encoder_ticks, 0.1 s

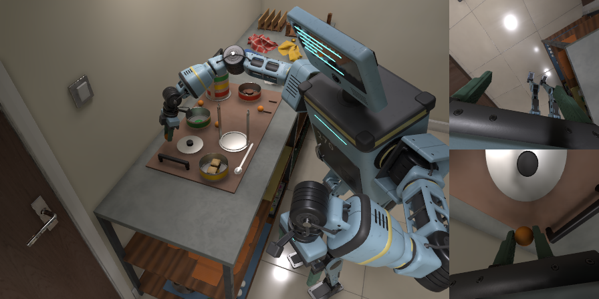R joints -52 126 45 64 -65 52 -5, 599 -530 89, 25 2 -97, -8 100 0, 31. L joints 128 52 -77 89 100 -115 40, 498 340 358, 0 0 -100, 0 -100 0, 110. Torso joints 447. Base. Camera 779 627 1077, -27 -67 -69, -92 40 -4
1453,3481,2558,2771,1312,2642,1996,31,3499,2640,1168,3059,3189,741,2506,110,447,0,0,2048

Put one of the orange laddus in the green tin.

1534,3400,2522,2854,1272,2662,2001,29,3500,2640,1168,3059,3189,741,2506,110,447,0,0,2048
